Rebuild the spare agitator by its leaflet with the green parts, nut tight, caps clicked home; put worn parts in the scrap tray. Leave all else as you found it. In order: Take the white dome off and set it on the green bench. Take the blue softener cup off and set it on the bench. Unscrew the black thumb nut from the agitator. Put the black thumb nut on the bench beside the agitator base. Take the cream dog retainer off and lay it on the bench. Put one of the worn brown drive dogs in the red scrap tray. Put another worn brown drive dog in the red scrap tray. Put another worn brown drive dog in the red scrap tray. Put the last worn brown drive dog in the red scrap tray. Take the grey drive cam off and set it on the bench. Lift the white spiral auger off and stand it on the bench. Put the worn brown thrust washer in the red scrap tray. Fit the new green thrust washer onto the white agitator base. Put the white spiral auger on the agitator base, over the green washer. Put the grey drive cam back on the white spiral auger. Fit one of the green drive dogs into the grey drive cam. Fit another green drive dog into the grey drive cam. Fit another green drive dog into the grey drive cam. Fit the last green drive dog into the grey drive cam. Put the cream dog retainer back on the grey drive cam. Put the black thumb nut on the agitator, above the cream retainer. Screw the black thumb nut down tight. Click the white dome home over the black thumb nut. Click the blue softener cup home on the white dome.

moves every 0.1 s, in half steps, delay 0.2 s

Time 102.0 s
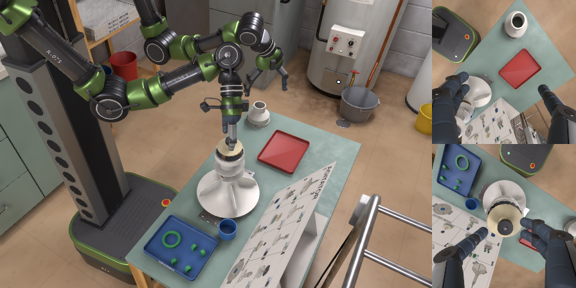C545 R512672433500600500492500600053t500465645i512534647m488535647e429640439 L544671493500600500599500517118t500568645i512433647m488433647e453648523

Rt500504500i500495500m500495500
Rt500504500i500495500m500495500
Rt500504500i500495500m500495500
Rt500504500i500495500m500495500
Rt500504500i500495500m500495500
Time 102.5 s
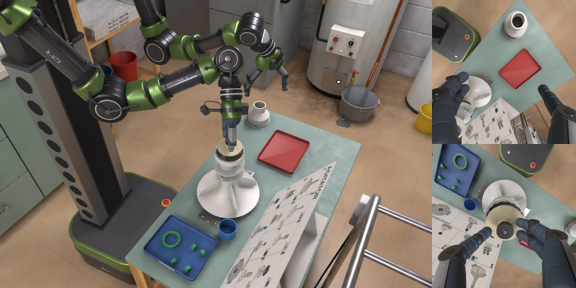C545 R512674433500600500492500600039t500471645i512527647m488527647e428641439 L544671493500600500599500517118t500568645i512433647m488433647e453648523

Rt500504500i500495500m500495500
Rt500504500i500495500m500495500
Rt500504500i500495500m500495500
Rt500504500i500495500m500495500
R497498500500496500500t500504501i500499500m500499500
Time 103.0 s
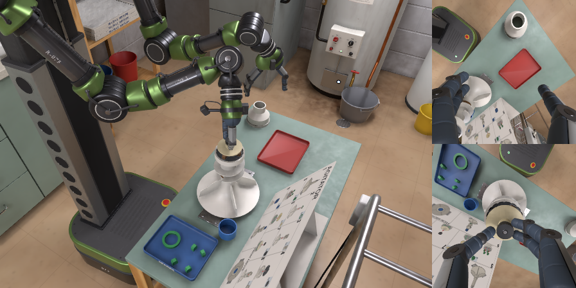C545 R512674433500600500492500600026t500477645i512520647m488520647e428641439 L544671494500600500599500517118t500568645i512433647m488433647e453648523

R497498500500482500500t500504498i500495498m500495498
R497500500500468500500t500517492i500485494m500485494
R499500499500456500500t500527485i500476489m500476489
R499498499500452500500t500530483i500474488m500475488
R497498500500450500500t500529485m500475489
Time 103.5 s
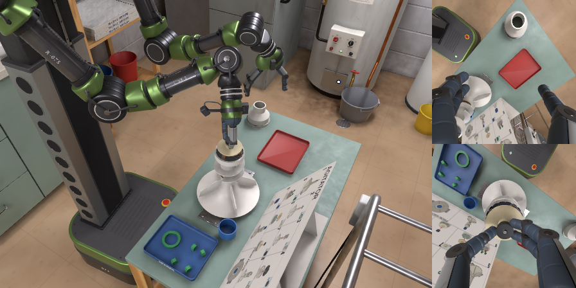C545 R512674433500600500484500599019t500481645i512517646m488517646e427641439 L544671494500600500599500517118t500568645i512433647m488433647e453648523

R497496500500448497500t500528485
R497496500500448497500
R497496500500448497500
R497496500499448499500
R497498500500448500500
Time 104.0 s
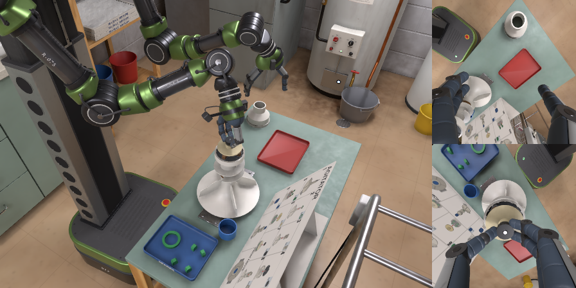C545 R512674433500600500451500587017t500483644i512516646m488516646e422644438 L544671493500600500599500517118t500568645i512433647m488433647e453648523

R499498501500448500500
R497498500500450500500
R497496500499450499500
R497496500500450497500
R497498500500448497500
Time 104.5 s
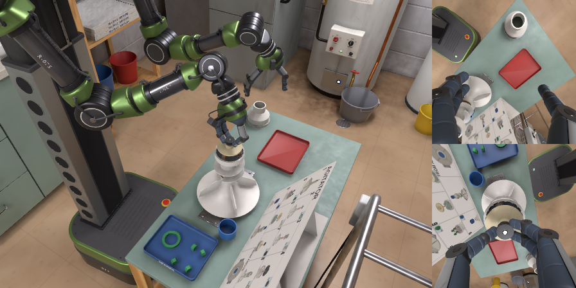C545 R513674433499600500424499565017t500483644i512516646m488516646e418646436 L544671493500600500599500517118t500568645i512433647m488433647e453648523

R499498501501450499500
R497498500500464500500
hold
hold
L499498501
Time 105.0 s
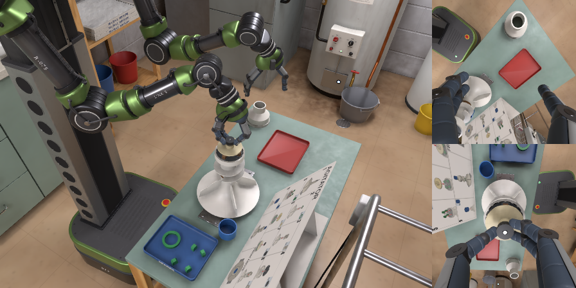C545 R513674434499600500407499536017t500483644i512516646m488516646e415647435 L544671493500600500599500517118t500568645i512433647m488433647e453648523

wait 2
R497496500t500515494i500487495m500487495
Rt500501500i500499500m500499500
Rt500499500i500501500m500501500
Rt500498500i500503500m500502500
Rt500497500i500503500m500503500
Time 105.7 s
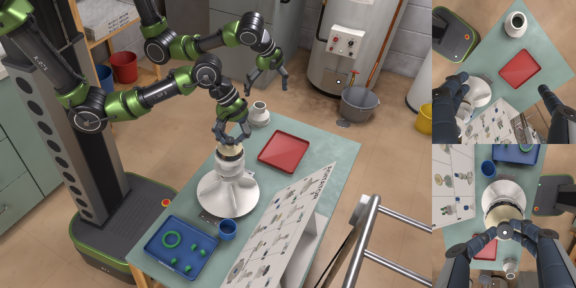C545 R513674434499600500406499533019t500481644i512517646m488517646e415647435 L544671494500600500599500517118t500568645i512433647m488433647e453648523

Rt500492500i500509500m500509500
Rt500483501i500517500m500518500
Ri500516500m500517500
Rt500490501m500511500
hold
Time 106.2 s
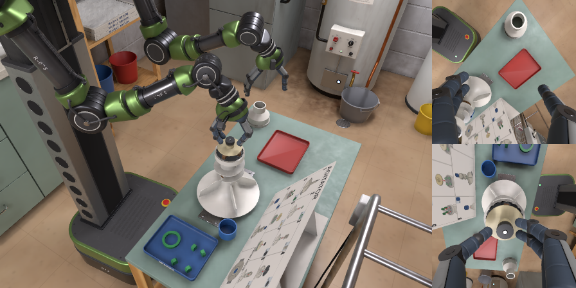C545 R513674434500600500406500533045t500468645i512530647m488531647e415647435 L544671494500600500599500517118t500568645i512433647m488433647e453648523

Rt500498500
hold
R496500501500502500500
R490498504500506500500
R484498506500508500500
R480496508500512497500
R478498509499512499500
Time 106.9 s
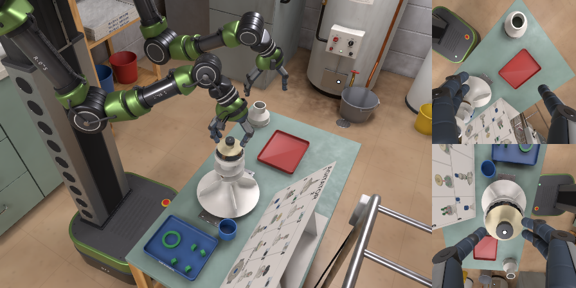C545 R512674434499600500406499533059t500461645i512537647m488538647e414647435 L544671494500600500599500517118t500568645i512433647m488433647e453648523

R478498509500512500500
R479498519500510500500
R481498536500508500500
R477500546500508500500
R465500545
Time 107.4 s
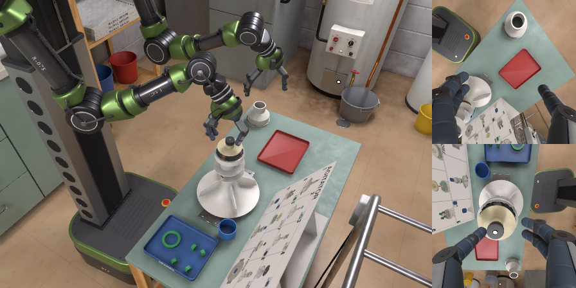C545 R509673436500600500409500541059t500461645i512537647m488538647e412648436 L544671494500600500599500517118t500568645i512433647m488433647e453648523

R451500529501506501500
R442500504501506501500t500507500
R449500476t500508500
R464500452499508501500t500507500
R491502443
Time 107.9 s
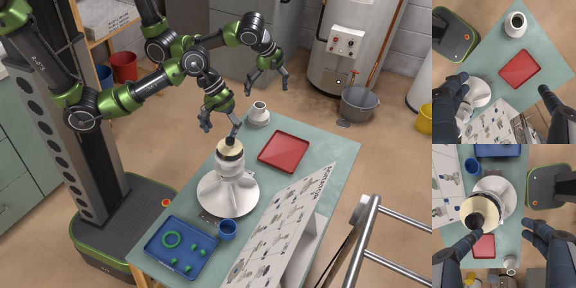C545 R503673443500600500410500544063t500458646i512537647m488538647e407649437 L544672494500600500599500517118t500568645i512433647m488433647e453648523

R521500451500508500500t500499500
R541500474500506500500t500497500
R551500499500506500500t500493500
R547500525500506500500t500489501
R538498547t500487501
